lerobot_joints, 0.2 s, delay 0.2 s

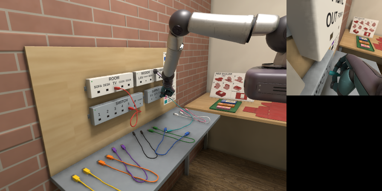R joints -11 78 -41 76 -10 7 119, 682 -239 984, 48 0 -88, 0 -100 0, 0, tips 14 35 106, 19 56 109, 6 45 63, -10 44 56, -22 42 50. Torso joints 908. Base. Camera 79 723 1278, 61 -76 -24, -78 -62 -4
{"j1.pos": -11.2, "j2.pos": 78.3, "j3.pos": -40.7, "j4.pos": 76.5, "j5.pos": -10.2, "j6.pos": 7.3, "j7.pos": 119.0, "grip.pos": 0, "thumb_x.pos": 14.2, "thumb_y.pos": 35.2, "thumb_z.pos": 106.2, "index_x.pos": 18.6, "index_y.pos": 56.0, "index_z.pos": 108.8, "middle_x.pos": 6.1, "middle_y.pos": 45.0, "middle_z.pos": 62.8, "ring_x.pos": -10.3, "ring_y.pos": 43.7, "ring_z.pos": 55.5, "little_x.pos": -22.1, "little_y.pos": 41.8, "little_z.pos": 50.4, "t1.pos": 907.9, "forward.pos": 0.0, "left.pos": 0.0, "turn_left.pos": 0.0}

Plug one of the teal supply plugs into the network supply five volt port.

{"j1.pos": -11.1, "j2.pos": 78.2, "j3.pos": -40.6, "j4.pos": 75.6, "j5.pos": -10.3, "j6.pos": 7.6, "j7.pos": 118.9, "grip.pos": 0, "thumb_x.pos": 21.3, "thumb_y.pos": 60.3, "thumb_z.pos": 88.6, "index_x.pos": 24.5, "index_y.pos": 30.4, "index_z.pos": 85.6, "middle_x.pos": 6.1, "middle_y.pos": 44.9, "middle_z.pos": 62.9, "ring_x.pos": -10.5, "ring_y.pos": 43.4, "ring_z.pos": 54.6, "little_x.pos": -21.6, "little_y.pos": 42.0, "little_z.pos": 50.1, "t1.pos": 908.0, "forward.pos": 0.2, "left.pos": 0.0, "turn_left.pos": 0.0}
